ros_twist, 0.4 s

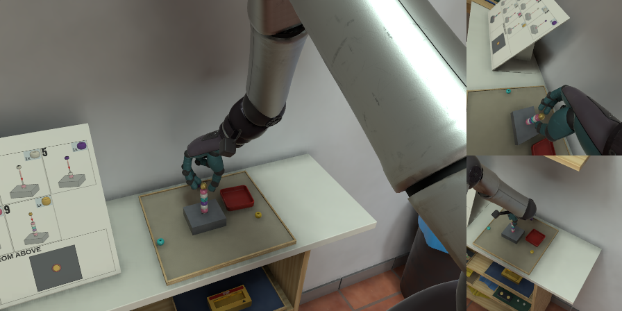R 617 -62 117, 0 1 -100, 82 57 1, 21, tips 15 29 124, 24 65 126, 7 65 125, -10 40 65, -21 39 59. Camera 70 244 630, 67 -47 -57, -56 -83 2

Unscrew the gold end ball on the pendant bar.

twist: {linear: {x: 0.001, y: 0.001, z: 0.002}, angular: {x: 0.00, y: 0.02, z: -1.57}}
gripper: {position: 0.021}
thumb: {thumb_x: 0.000, thumb_y: 0.000, thumb_z: 0.000}
index: {index_x: 0.000, index_y: -0.003, index_z: 0.000}
middle: {middle_x: 0.000, middle_y: 0.000, middle_z: 0.000}
ring: {ring_x: 0.000, ring_y: 0.000, ring_z: 0.000}
little: {little_x: 0.000, little_y: 0.000, little_z: 0.000}
